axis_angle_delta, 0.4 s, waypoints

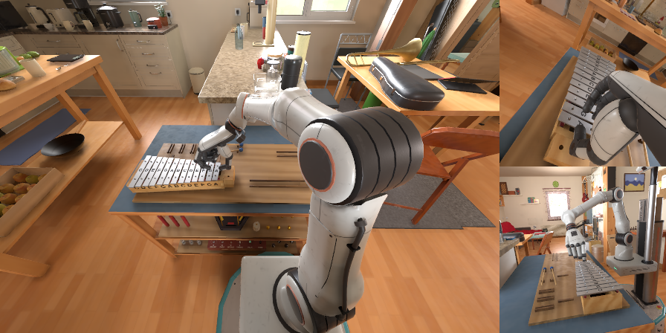R 477 300 821, -16 1 -99, 6 100 0, 15, tips 25 42 155, 24 94 156, 9 62 104, -14 58 92, -31 56 82. Base. Head 0 48. Camera 20 157 1348, 67 0 -74, 0 -100 0

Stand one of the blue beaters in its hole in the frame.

position: 0.0 0.0 3.3; rotation: -1.00 -0.01 -0.07 0.1; gripper: 1.4; thumb: 0.0 0.0 0.0; index: 0.0 -0.2 0.0; middle: -0.1 0.0 0.1; ring: 0.0 -0.1 0.2; little: 0.0 0.0 0.2
base: 0.0 0.0 0.0
head: 0.1 0.1
